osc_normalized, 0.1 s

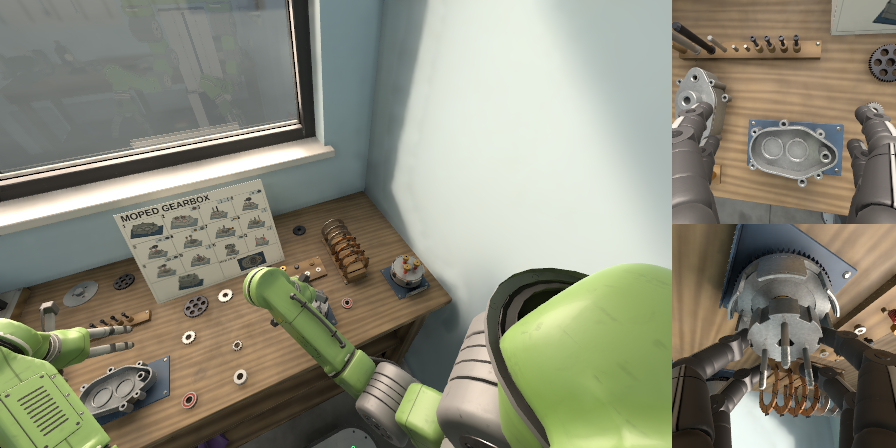R 470 -120 90, 24 -41 -88, 87 50 1, 55, tips 18 -35 147, 18 37 147, -18 22 144, -18 -22 145. L 512 393 165, 40 14 -91, 3 -99 -15, 126, tips 18 74 147, 18 -74 147, -18 -74 147, -18 74 147. Base. Camera 107 -32 773, 64 -28 -72, -41 -91 0

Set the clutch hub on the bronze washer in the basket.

[-0.002, -0.001, -0.021, 0.009, 0.004, 0.003, 0.36, 0.000, 0.000, 0.000, 0.000, 0.000, 0.000, 0.000, 0.000, 0.000, 0.000, 0.000, 0.000, 0.000, 0.000, 0.000, 0.000, 0.000, 0.000, -1.00, 0.000, 0.000, 0.000, 0.000, 0.000, 0.000, 0.000, 0.000, 0.000, 0.000, 0.000, 0.000, 0.000, 0.000, 0.000]
